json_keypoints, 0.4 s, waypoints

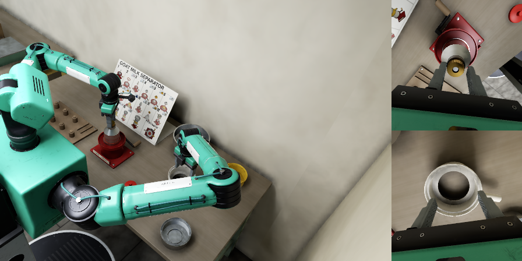R 562 -249 103, 0 -1 -100, -8 -100 1, 78. L 473 126 198, 0 0 -100, -84 -55 0, 39. Base. Camera -201 -720 1171, 63 38 -67, 62 -77 15
{"right": {"points": [562.1, -247.4, 222.8, 565.7, -199.9, 102.2, 557.6, -297.9, 103.4]}, "left": {"points": [472.8, 126.5, 318.1, 448.0, 110.2, 198.1, 497.6, 142.4, 198.0]}, "base": [0.0, 0.0, 0.000]}

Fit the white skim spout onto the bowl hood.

{"right": {"points": [562.1, -247.2, 222.9, 565.7, -199.7, 102.3, 557.7, -297.7, 103.5]}, "left": {"points": [473.4, 125.9, 317.7, 471.1, 96.4, 197.7, 475.5, 155.5, 197.7]}, "base": [0.0, -0.1, 0.000]}
